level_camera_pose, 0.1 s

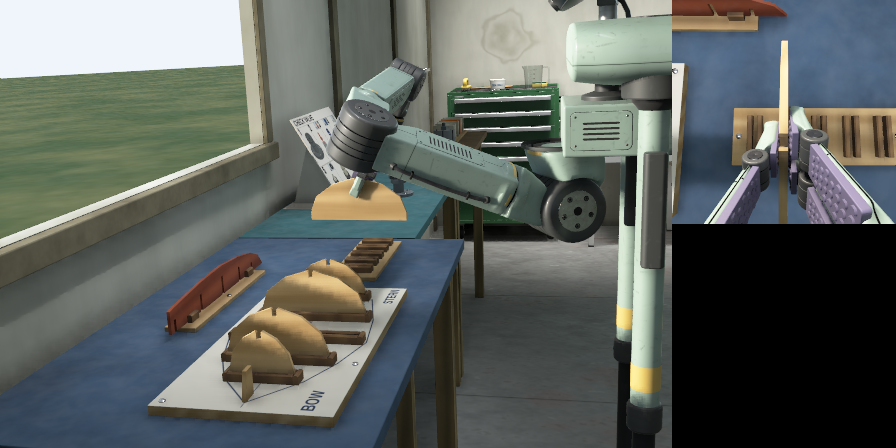R 26 302 1680, -43 89 12, 26 -1 97, 5. Base. Camera 477, -1 22 98, 100 6 0
R507575670457589512526499597005 B500500500

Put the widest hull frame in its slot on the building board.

R503573657457590511525500597000
